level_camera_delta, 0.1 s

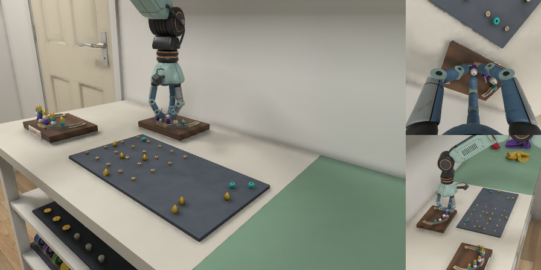R -93 235 805, 1 100 1, -76 0 65, 20, tips 0 -18 146, 16 9 146, -16 9 146. Base. Camera 303, 1 35 94, 100 -4 0

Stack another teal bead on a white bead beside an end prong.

R500489500500500500501t500499500i500500500m500500500 B500500500
